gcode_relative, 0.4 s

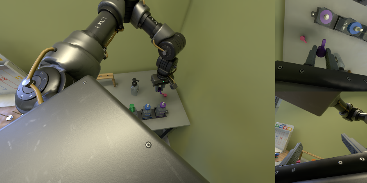R 154 173 263, 14 85 50, 78 -41 47, 110. L 456 199 189, 1 0 -100, -83 56 -1, 25. Base. Head 43 56. Camera 102 49 707, 41 38 -83, 68 -73 0

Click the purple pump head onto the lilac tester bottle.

T2 G91 G1 X-32.4 Y-55.3 Z25.0 A-0.1 B0.3 C-19.6 S14.8
